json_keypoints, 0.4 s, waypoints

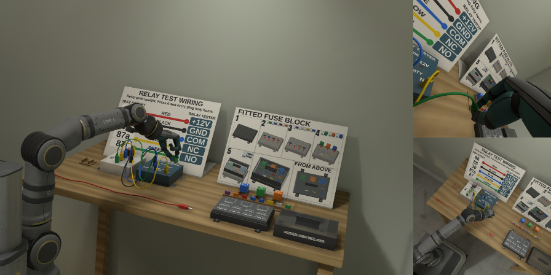R 485 -211 138, 16 -28 -95, 78 -55 29, 0, tips 11 32 104, 15 50 105, 6 37 54. Base. Camera -913 -712 640, 93 26 -27, 30 -95 11
{"arm": {"points": [465.5, -178.2, 252.1, 477.1, -205.8, 135.5, 492.8, -216.7, 141.3], "thumb": [11.0, 31.9, 104.0], "index": [14.7, 49.7, 105.0], "middle": [5.7, 36.9, 54.5]}, "base": [0.0, 0.0, 0.000]}

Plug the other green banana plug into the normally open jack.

{"arm": {"points": [475.2, -130.7, 269.4, 516.6, -128.7, 156.4, 526.7, -145.2, 161.6], "thumb": [18.0, 57.1, 91.9], "index": [17.6, 25.7, 92.5], "middle": [5.7, 38.0, 52.7]}}
